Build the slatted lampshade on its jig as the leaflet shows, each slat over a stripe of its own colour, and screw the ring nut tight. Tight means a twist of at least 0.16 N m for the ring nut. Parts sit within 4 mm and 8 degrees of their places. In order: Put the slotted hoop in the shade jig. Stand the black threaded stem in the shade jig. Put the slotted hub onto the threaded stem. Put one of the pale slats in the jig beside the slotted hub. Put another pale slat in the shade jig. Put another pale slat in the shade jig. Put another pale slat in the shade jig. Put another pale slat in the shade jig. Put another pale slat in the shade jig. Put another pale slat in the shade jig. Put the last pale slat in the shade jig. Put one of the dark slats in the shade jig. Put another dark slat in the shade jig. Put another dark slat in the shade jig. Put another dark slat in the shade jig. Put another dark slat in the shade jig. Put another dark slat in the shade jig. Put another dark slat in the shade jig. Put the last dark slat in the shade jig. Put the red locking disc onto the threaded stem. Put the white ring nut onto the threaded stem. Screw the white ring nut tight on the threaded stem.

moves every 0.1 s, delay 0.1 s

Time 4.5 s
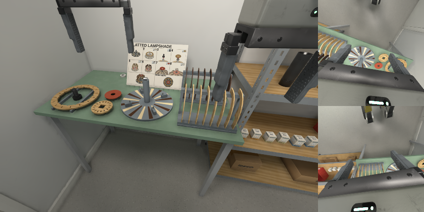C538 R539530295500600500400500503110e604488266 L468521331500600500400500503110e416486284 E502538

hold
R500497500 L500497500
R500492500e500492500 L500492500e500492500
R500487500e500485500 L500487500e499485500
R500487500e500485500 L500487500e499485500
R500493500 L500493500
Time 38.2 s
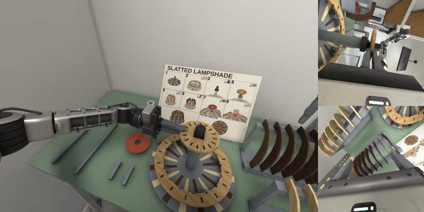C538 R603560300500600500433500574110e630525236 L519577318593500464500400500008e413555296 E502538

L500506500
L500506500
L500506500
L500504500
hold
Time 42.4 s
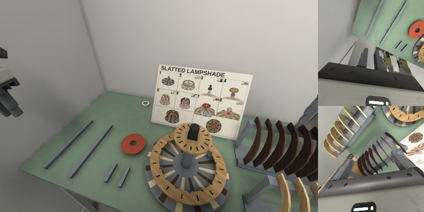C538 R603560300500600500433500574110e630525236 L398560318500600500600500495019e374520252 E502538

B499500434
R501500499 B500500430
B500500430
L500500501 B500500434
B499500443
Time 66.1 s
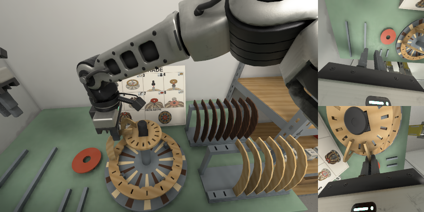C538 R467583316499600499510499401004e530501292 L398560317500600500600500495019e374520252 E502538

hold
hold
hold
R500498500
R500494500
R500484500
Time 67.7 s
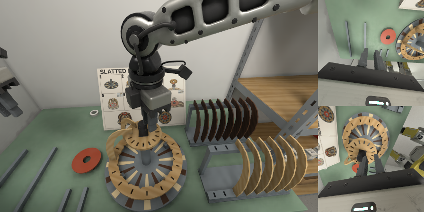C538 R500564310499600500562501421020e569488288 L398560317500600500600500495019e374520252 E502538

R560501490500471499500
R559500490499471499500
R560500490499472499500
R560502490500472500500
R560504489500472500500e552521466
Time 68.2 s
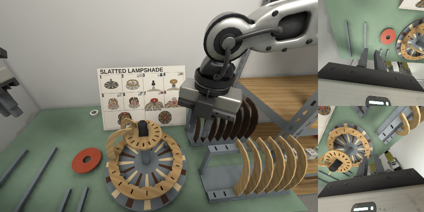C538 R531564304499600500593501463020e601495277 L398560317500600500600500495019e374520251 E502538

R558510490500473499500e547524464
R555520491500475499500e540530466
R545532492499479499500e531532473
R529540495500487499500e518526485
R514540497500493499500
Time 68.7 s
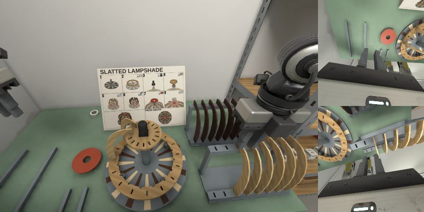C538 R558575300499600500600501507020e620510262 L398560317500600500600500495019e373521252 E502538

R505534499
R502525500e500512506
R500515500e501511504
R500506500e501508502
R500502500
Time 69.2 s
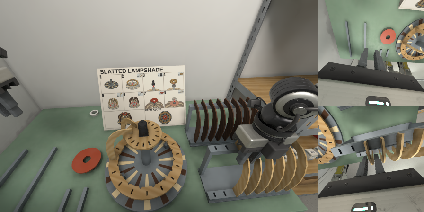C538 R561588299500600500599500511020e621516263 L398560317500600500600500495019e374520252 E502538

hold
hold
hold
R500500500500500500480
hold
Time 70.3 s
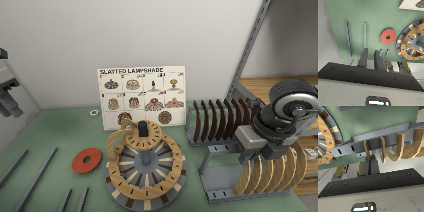C538 R561587299500600500599500511004e621516263 L398560317500600500600500495019e374521251 E502538

R488469500500503500500
R472477501500507500500
R455488501500511500500e470476534
R443495500500515500500e458474542
R438499500500516500500e449477544
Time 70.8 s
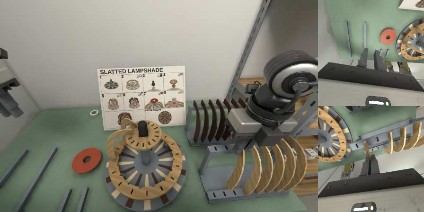C538 R546575300500600500600500498004e609505275 L398560317500600500600500495019e373521252 E502538

R436500500499517501500
R435500500500517501500
R435500500500517501500
R435500501500517501500
R436500502500517500500
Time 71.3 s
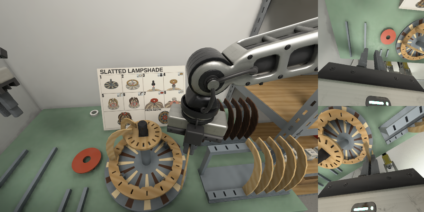C538 R512575299501600500594499467004e577498293 L398560317500600500600500495019e374520252 E502538

R436500503500517500500e436496511
R436501504500517501500
R441501505500515501500
R453502504500512501500
R469503504501508501500
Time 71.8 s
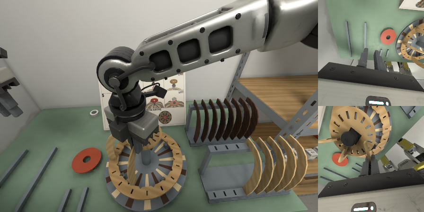C538 R480575300501600499581498441004e546499296 L398560317500600500600500495019e374520252 E502538

R485505503501504501500
R496507502
R500506501
R500503501500500500500
hold
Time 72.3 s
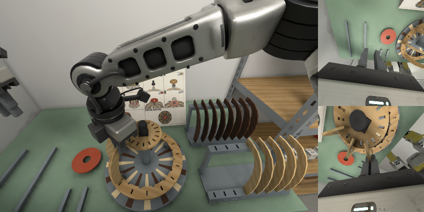C538 R474578301500600499578500437004e542500296 L398560317500600500600500495019e374520252 E502538

R500500500
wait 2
R500501500
R500503501
R500505501
R500506500
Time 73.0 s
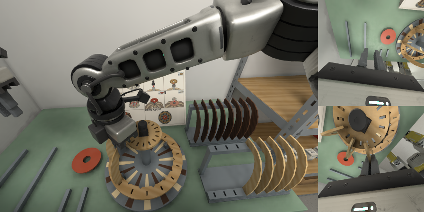C538 R474579301500600500578500437004e542501296 L398560317500600500600500495019e374520252 E502538

R500506500
R500506500
R500506500
R500506500
R500505500
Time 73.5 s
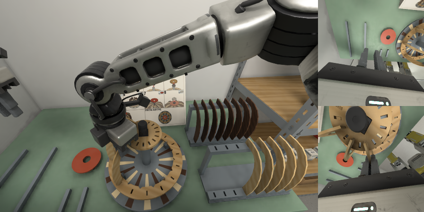C538 R474582302500600500578500437004e541502297 L398560317500600500600500495019e374520252 E502538

R500503500
hold
hold
R500501500500500500516
hold
hold
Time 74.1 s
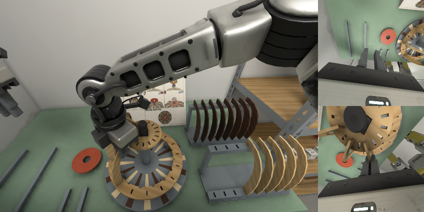C538 R474583301500600500578500437020e541503297 L398560317500600500600500495019e374520252 E502538

hold
R500498500
R500495500
R501486500
R501473500
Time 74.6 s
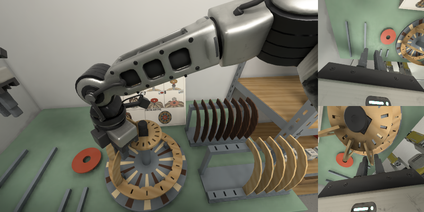C538 R474581301500600500578500437020e542502296 L398560317500600500600500495019e374520252 E502538

R503464500
R510462499500498500500
R523469498500494500500
R540482497500490500500
R553493497500487500500
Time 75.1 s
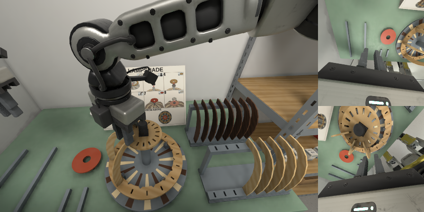C538 R484565301500600500582500443020e554494294 L398560317500600500600500495019e374520252 E502538

R560498498500485500500
R561500498500485499500
R561501498499485499500
R561501498499485499500
R562501499500485499500
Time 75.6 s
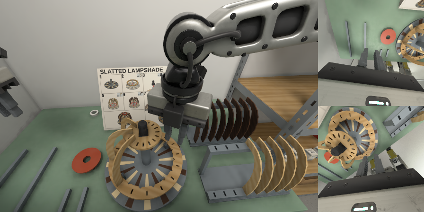C538 R516564300500600500595500468020e586496288 L398560317500600500600500495019e374520252 E502538

R562500500500486500500
R562500500500486500500e553516465
R562502500500485499500e548518462
R561505500500485499500e543523460
R560512501500486499500e538528459
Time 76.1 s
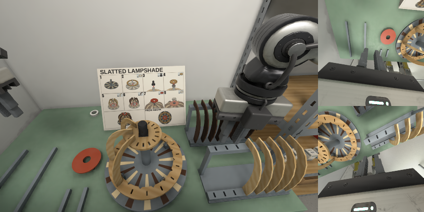C538 R548565300499600500600501494020e614507269 L398560317500600500600500495019e374521252 E502538

R557522501500488499500e532529460
R547531500500490499500e523529468
R531539500500493499500e514523480
R516540501500496499500e506518493
R506534501e502511500
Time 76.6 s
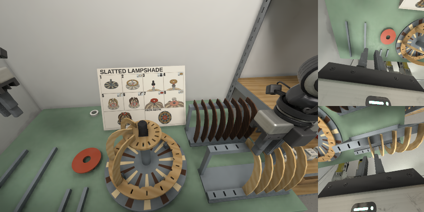C538 R569581300500600500599500510020e625520255 L398560317500600500600500495019e373520252 E502538

R502524500
R500514500500500500500
R499507500
hold
hold
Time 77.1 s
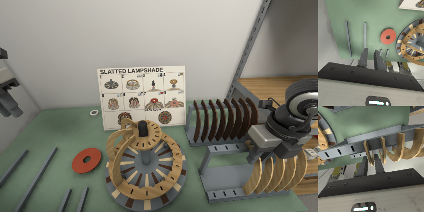C538 R569589300500600500599500510020e625522256 L398560317500600500600500495019e374520251 E502538

hold
R500500500500500500480
hold
hold
hold
R501498500
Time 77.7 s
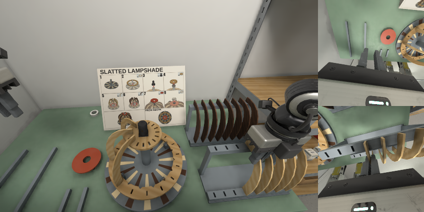C538 R569589300500600500599500510004e625522256 L398560317500600500600500495019e374520252 E502538

R501495500
R500488500
R498476500
R492471500
R478478499
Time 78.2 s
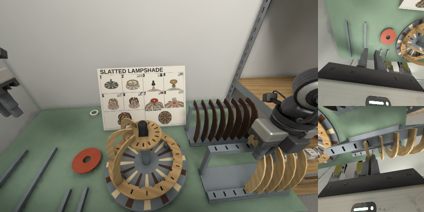C538 R568580300500600500599500510004e625520256 L398560317500600500600500495019e374520252 E502538

R464488499
R450495499e475479540
R442499498e464478547
R439500497e458480547
R438500497e453484545
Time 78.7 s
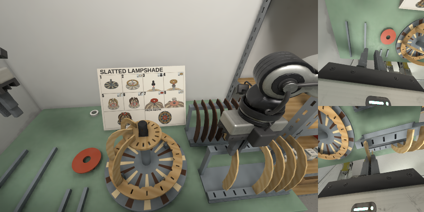C538 R542577299501600500599499510004e609509277 L398560317500600500600500495019e374520252 E502538

R438500498e448487541
R439500498e445490536
R439500498e444493530
R439500498
R439500498
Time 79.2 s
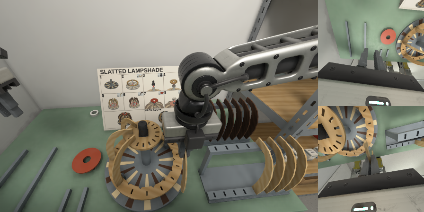C538 R510577297501600500599499510004e579504295 L398560317500600500600500495019e374520252 E502538

R444500498
R457501498
R471502500
R486503501
R496504501
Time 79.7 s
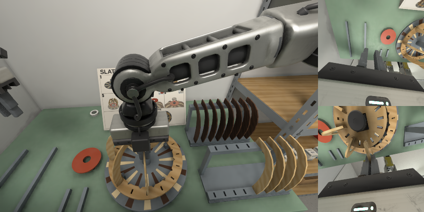C538 R490577297500600500599500510004e560505299 L398560317500600500600500495019e374520252 E502538

R500504501
hold
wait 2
R501501500
R501503500500501499500
R501505500
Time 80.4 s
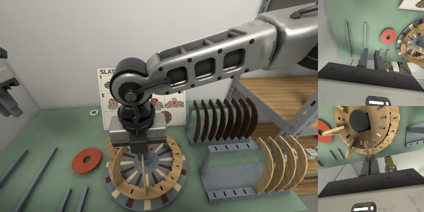C538 R490579297500600500599500510004e559506299 L398560317500600500600500495019e374520252 E502538

R500505500
R500506500
R500506500
R500506500
R500506500
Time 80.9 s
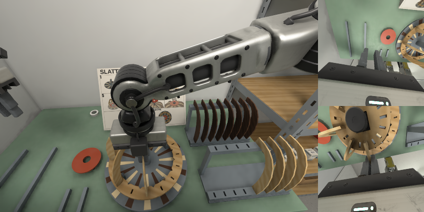C538 R490582297501600500600499510004e559507300 L398560317500600500600500495019e374520252 E502538

R500506499
hold
hold
R500502500500500500517
hold
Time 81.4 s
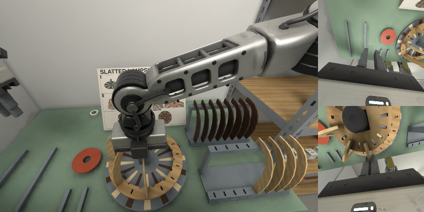C538 R490583297501600500600499509004e558508300 L398560317500600500600500495019e374520252 E502538

hold
hold
R500498500
R500494500
R500487500
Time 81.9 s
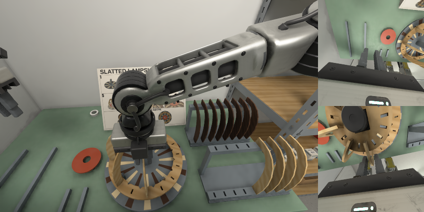C538 R490583297501600500600499509021e559508300 L398560317500600500600500495019e374520252 E502538

R501473500
R506462502
R517461505
R532468507
R548481507
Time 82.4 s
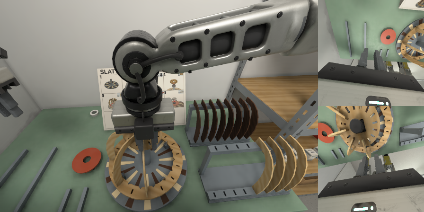C538 R497566298501600500600499509021e568500296 L398560317500600500600500495019e374520252 E502538

R558492505e556500483
R562498501e560503477
R563500498e560508472
R563501496500499500500e558513467
R563501496e555515461
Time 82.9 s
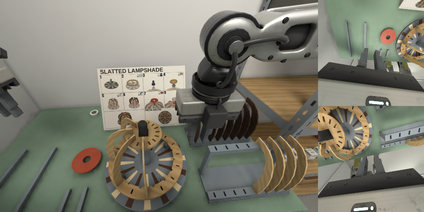C538 R529564299500600500600500510021e600504283 L398560317500600500600500495019e374520251 E502538

R564501497e550518457
R563501498e545521454
R563504500e539525453
R562510502e531526454
R559520505
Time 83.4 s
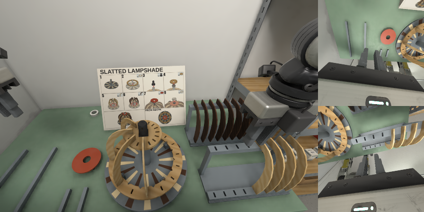C538 R562566299499600500599501510021e623516259 L398560317500600500600500495019e374520252 E502538

R550530507
R533539506
R516542504
R506536502
R502527501
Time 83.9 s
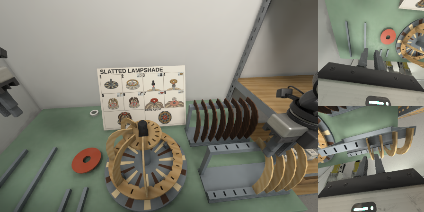C538 R578584301500600500599500510021e628525249 L398560317500600500600500495019e374520251 E502538

R500516500
R500508500500500500500
hold
R500501501
hold
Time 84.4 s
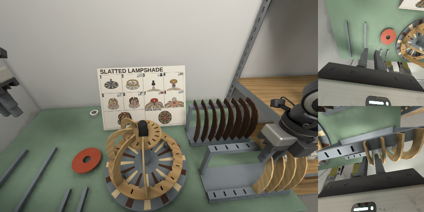C538 R578589301500600500599500510021e628527250 L398560317500600500600500495019e374520252 E502538

R500500500
R500500500500500500479
hold
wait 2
R500499500
R500495500
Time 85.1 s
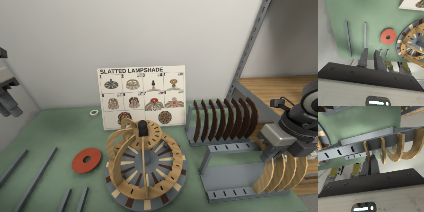C538 R578589301500600500599500510004e628527250 L398560317500600500600500495019e374520252 E502538

R500488500
R499477499
R496472500500499500500
R486477501500496500500e496487510
R473486502499492500500
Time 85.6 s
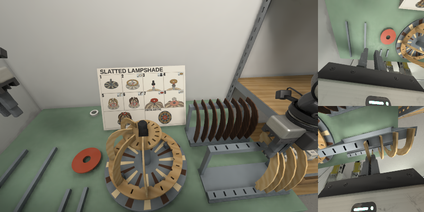C538 R576579301500600500599500511004e627523251 L398560318500600500600500495019e374520252 E502538

R457494502500488500500
R446499503500484500500
R441500503500482500500
R439500502500482500500e465483549
R439500501500482501500e458485547
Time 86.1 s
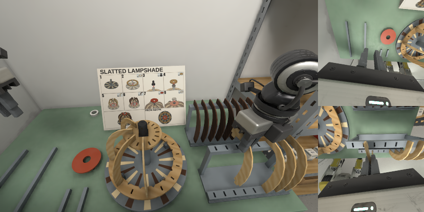C538 R551576302501600500593499537004e613515274 L398560317500600500600500495019e374520252 E502538

R439500502500481501500e453488544
R439500503500481501500
R440500504500481501500
R442500504500482501500
R447500504501484501500
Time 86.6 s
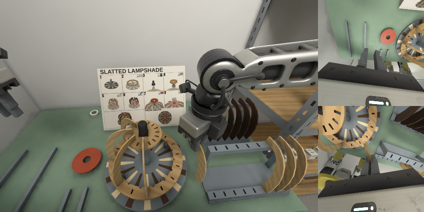C538 R519577303501600500575500567004e586511295 L398560317500600500600500495019e374520251 E502538

R461500503501488501500
R476501503500492500500
R490503502
R497505501
R500504501501500501500
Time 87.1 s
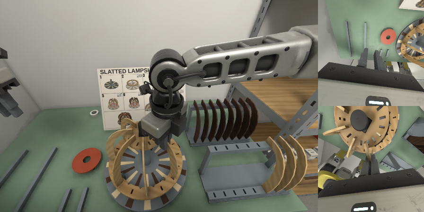C538 R504578304501600500563500578004e575512299 L398560317500600500600500495019e374520251 E502538

R501503500
hold
hold
hold
R500500501
R500502501
